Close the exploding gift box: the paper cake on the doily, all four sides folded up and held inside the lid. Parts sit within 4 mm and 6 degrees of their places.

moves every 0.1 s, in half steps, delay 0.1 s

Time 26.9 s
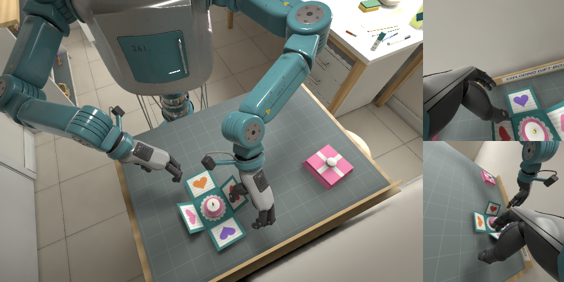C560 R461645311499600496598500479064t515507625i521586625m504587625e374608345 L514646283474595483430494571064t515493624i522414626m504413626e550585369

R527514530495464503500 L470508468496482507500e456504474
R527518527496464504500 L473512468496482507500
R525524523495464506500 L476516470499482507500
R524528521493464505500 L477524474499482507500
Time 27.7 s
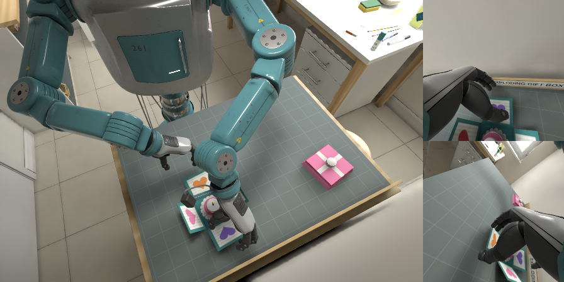C560 R471655321497599485594508533064t515507625i521586625m504587625e386610345 L503654271469591473414486550064t515493624i522414626m504413626e531592359

R504520501497484503500 L498520496
R501510501499492501500 L500510497499498501500
R500504500
hold
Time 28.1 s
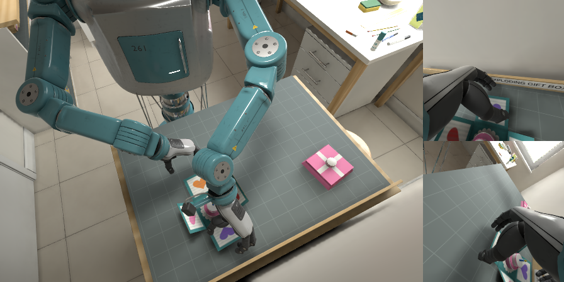C560 R473659321497599483589510545064t515507625i521586625m504587625e390611345 L502658269469590470412485545064t515493624i522414626m504413626e528595359

hold
hold
R498516496500498500500 L500514503500498500500
R498530490500496500500 L500530503500496500500
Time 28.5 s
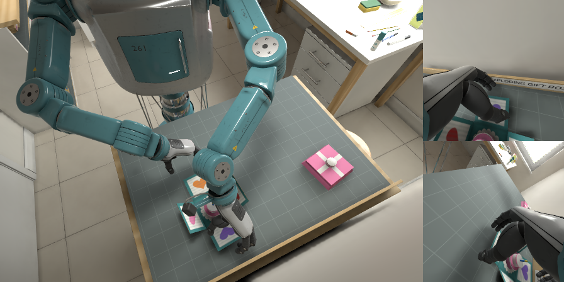C560 R473660321497599483589510545064t515507625i521586625m504587625e390611345 L502658269469590470412485545064t515493624i522414626m504413626e528595359

R499534492 L499534501
R501526493 L497528503
R504514493 L495516509
R505504491 L494504510
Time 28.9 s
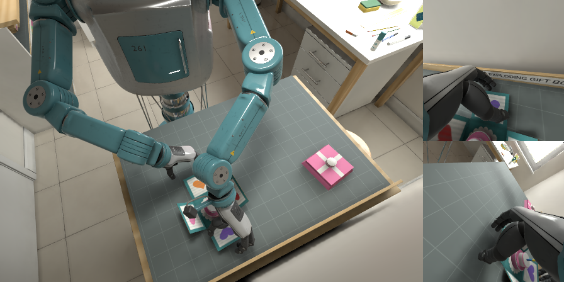C560 R473666319497599483588510547064t515507625i521586625m504587625e391614346 L502665270469590470411485543064t515493624i522414626m504413626e526599359

R505494491 L496492510
R505488491 L496484510
R505482488 L495480512
R506478487 L491478513
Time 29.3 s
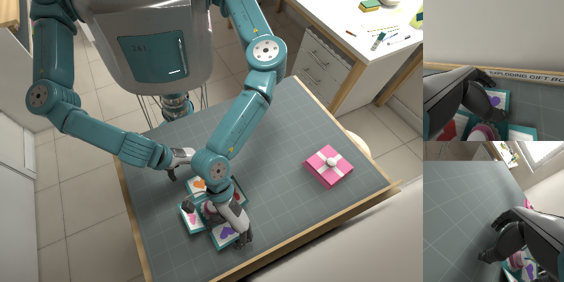C560 R474665318497599483588510547064t515507625i521586625m504587625e393613346 L501663272469590469411485543064t515493624i522414626m504413626e529598359

R510476482 L490476518e511476499
R513476479 L490476520
R513478477496500499500 L487478523504500501500m500501500
R514482475493500496500 L486480525507500504500
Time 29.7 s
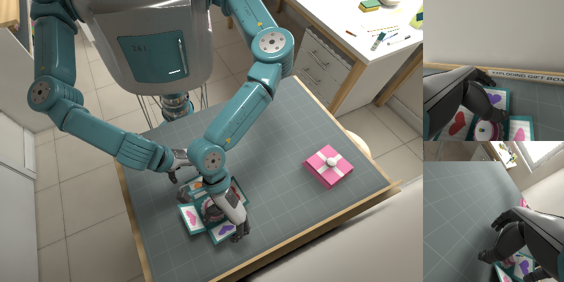C560 R476659314498599483588510547064t515507625i521586625m504586625e397610346 L499658276469590470411485543065t515493624i522414626m504413626e532593360

R514486469488500495500 L486482525510500506500
R517490469485500492500 L487486523515500508500
R515496471484500491500 L489488522516500509500m500501499
R513500474484502491500 L490490520516500509500
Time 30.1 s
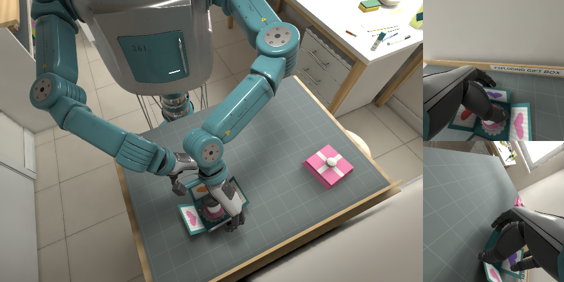C560 R479656307502597474588510546064t515507625i521586625m504586625e400608345 L496654282465591477412477542064t515493624i522414626m504413626e534591360

R511500478485502492500 L488494519515500508500
R510502480487500494500 L491498516513500506500
R508504485488500495500 L494500513512500505500m499501500
R505504491493500496500 L495502509509500505500
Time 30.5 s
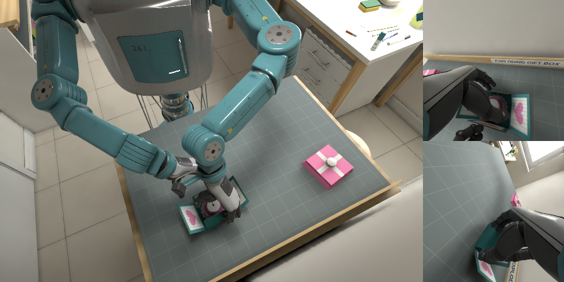C560 R482657302507593465589510545064t515507625i521586625m504586625e400608346 L494653286460591487414468539064t515493624i522414626m504414625e534590361

hold
R501500499499500499500m499499500 Lm500500501
hold
R499500501 L501500499
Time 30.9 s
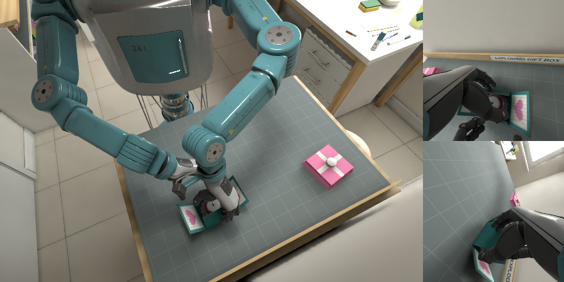C560 R482657301509592462589510545064t515507625i521586625m504586625e400609346 L493653287459590489414465538064t515493624i522414626m504414625e534590360

R495500509e486496495 L505498491
R490498520e473498495 L512498481
R482502532m501501500 L517500469
R477508541 L520506462
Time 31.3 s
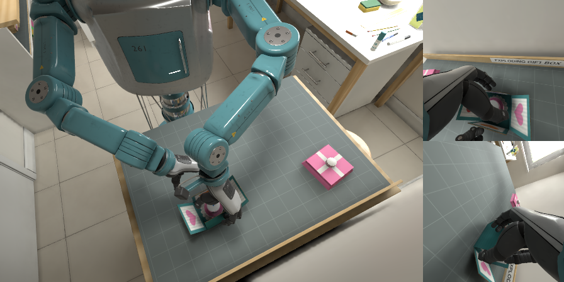C560 R481657304509592462589510544064t515507625i521586625m503586625e397609345 L495653284459590489414465538064t515493624i522414626m504414626e533590360

R475518547 L521518458
R473524546501502499500 L522524460
R468516533503516497500 L524516479500502497500
R465506522507528495500 L530504497498504496500
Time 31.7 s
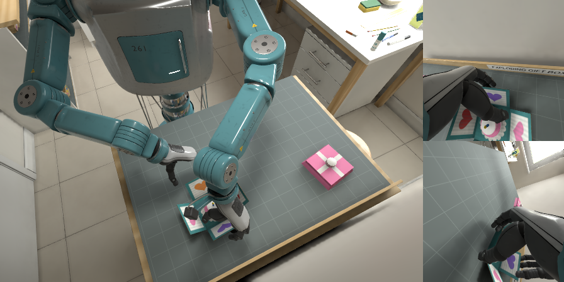C560 R475661313508592462590509542064t515507625i521586625m504586625e386613346 L499657276459590490414465538064t515493624i522414626m504414626e526594358

R463500515508534494500 L534498506498504496500
R464498511507536493500 L536498511500504497500e533488511
R465498509507538493500 L538496512500506497500
R465498509507538493500 L540494512498508496500
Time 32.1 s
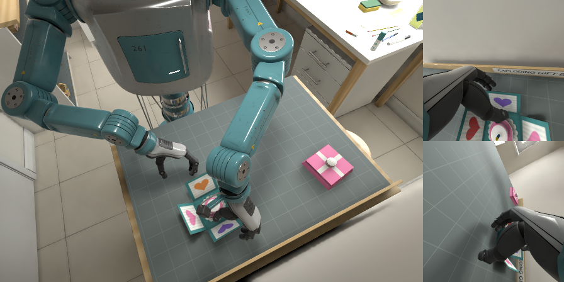C560 R467660317503593465598503518064t515507625i521586625m504586625e375615347 L507657277461592491415468541064t515493624i522414626m504414626e530593359

R468498509507538493500 L545492516500508494500
R471496506507536493500 L551492518500508494500
R473496503508536494500 L555490519500510494500
R475496502508536494500 L555490522500512494500
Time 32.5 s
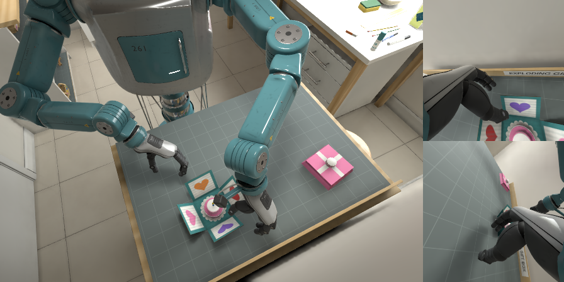C560 R460660318500595469600497491064t515507625i521586625m504586625e367619351 L517655281464593492416471547064t515493624i522414626m504414626e539591363

R476494500507538493500 L554488524500510494500
R477496501507538493500 L552486522500510494500
R480496498507536493500 L551486524500510494500
R481496497507536493500e493508507 L551486524500510494500e540484530
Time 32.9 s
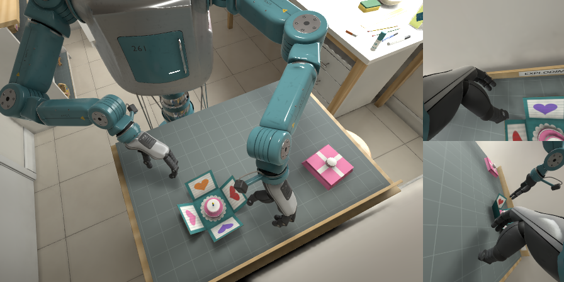C560 R455659319497597475593493463064t515507625i521586625m504586625e364622353 L529652286468594495419475553064t515493624i522414626m504414626e549590369

R484494497505536494500 L551486527500512494500e539482532
R487496497505536494500 L551484529500512494500
R490496494507538493500 L553486531500512494500
R492496491507538493500 L551484529499512492500
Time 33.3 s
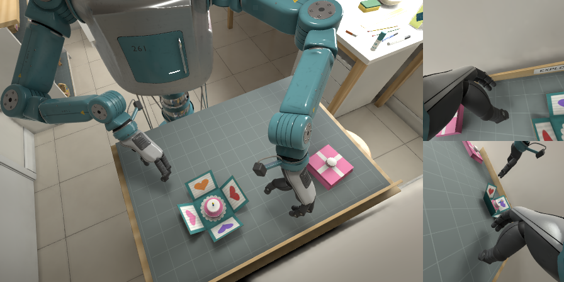C560 R452658318496598480579491439064t515507625i521586625m504586625e363624355 L540649292471596497423479560064t515493624i522414626m504414626e558587376

R495496490507536493500 L550484531499512492500
R496498489507536493500 L550486534498512493500
R499498489505536494500 L550486534500512494500
R501498487507536495500 L550486534501512493500
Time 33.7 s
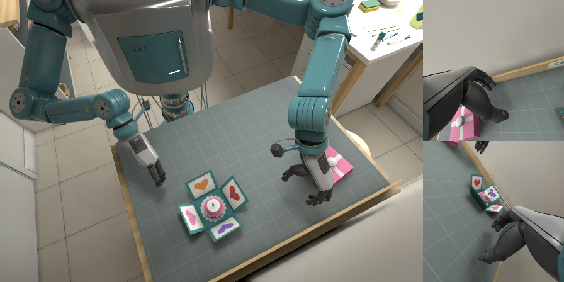C560 R451657316497599486559490420064t515507625i521586625m504586625e367627356 L551646299477597498428484567064t515493624i522414626m504414626e566586385

R505500486507536493500 L547488534499512492500
R508500485507538493500 L548490537499514492500
R510500482505538494500 L548492537499514492500e524494545
R513500482505536494500 L548494537499514492500e523494550
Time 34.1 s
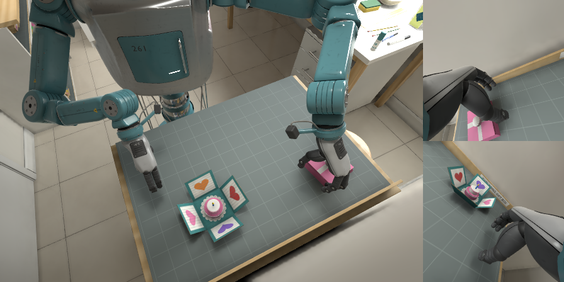C560 R452657313499600492534493406064t515507625i521586625m504586625e373630355 L562643306482598500434489574064t515493624i522414626m504414626e572585395

R514502481507536493500 L546498538499516492500e521500548
R516502482505534494500 L543502536499516492500
R512502489503520497500 L528504522500510494500
hold
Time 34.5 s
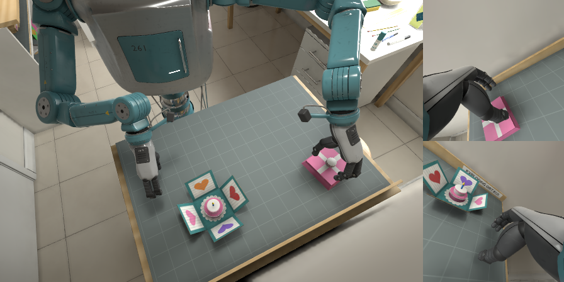C560 R455657310502600496509496400064t515507625i521586625m504586625e383631355 L572643314489599500442493581064t515493624i522414626m504414626e577585405

R500500497
R499500499500500500500
R501500499500504500500 L503500503500500500500
R511502491503516497500 L518508516498508496500
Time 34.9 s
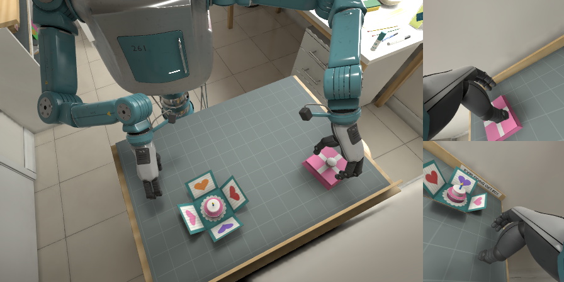C560 R455657309502600496507496400064t515507625i521586625m504586625e384631355 L572643314489599501443493582064t515493624i522414626m504414626e577585406

R522504482505528494500e542494495 L536516529499514492500
R530506478507536493500e555490495 L542528534499518489500
R532506475507536493500 L537534530498518490500
R528506477505532494500 L530536524499516492500
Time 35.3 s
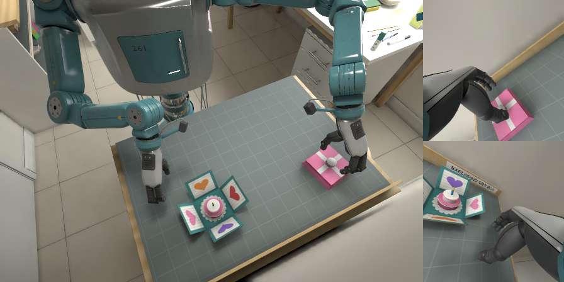C560 R460659305506600499486500401064t515507625i521586625m504586625e392630354 L579648320495600501451497587064t515493624i522414626m504414626e579587412

R524506482504524496500 L522532517498512493500
R518504489501516496500 L513522509498508496500
R510502495500508497500e511490496 L504512504
R503502497500504500500e502490494 L501504501
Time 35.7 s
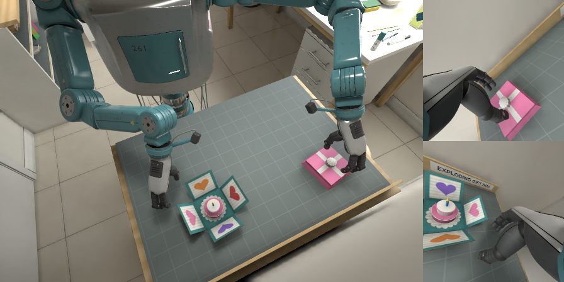C560 R465660302510600501470504405064t515507625i521586625m504586625e402628355 L584654323500600500458500591064t515493624i522414626m504414626e580589417

hold
hold
L500500500
L500502500t500498500i500502500m500503500
L500514500t500495500i500504500m500505500
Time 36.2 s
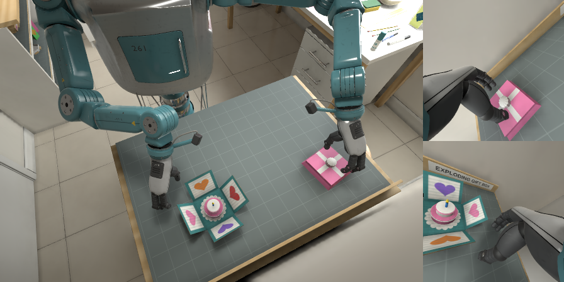C560 R465660302509600501469504405064t515507625i521586625m504586625e402626354 L584654323500600500458500591064t515493624i522414626m504414626e580589417

L500524500i500504500m500505500
L500530500t500496500i500505500m500505500
L500530500t500496500i500505500m500506500
L500524500t500496500i500505500m500506500
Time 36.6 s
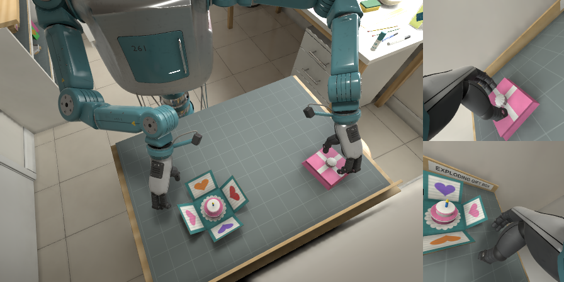C560 R465660302509600501469504405064t515507625i521586625m504586625e402626354 L584659323500600500458500591053t515488624i522419626m504420626e580590416

L500516500t500496500i500505500m500506500
Lt500496500i500506500m500506500
Lt500496500i500506500m500506500
Lt500496500i500506500m500506500
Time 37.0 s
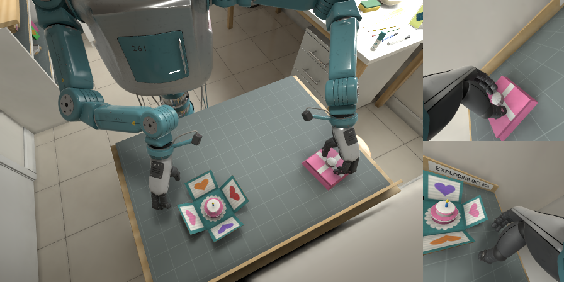C560 R465660302509600501469504405064t515507625i521586625m504586625e402626354 L584662323500600500458500591041t515483625i521426626m504428626e580591415

Lt500496500i500506500m500506500
Lt500495500i500506500m500506500
Lt500495500i500506500m500506500
Lt500495500i500506500m500506500
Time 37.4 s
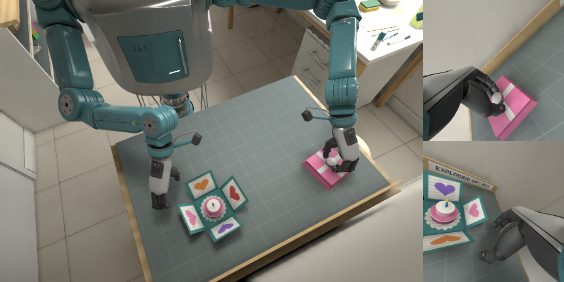C560 R465660302509600501469504405064t515507625i521586625m504586625e402626354 L584662323500600500458500591028t515478625i521434626m504436626e580591415

Lt500495500i500506500m500506500
Lt500499500i500506500m500501499
Lt500494499i499504499m500503499
Lt501484496i499508497m501506497
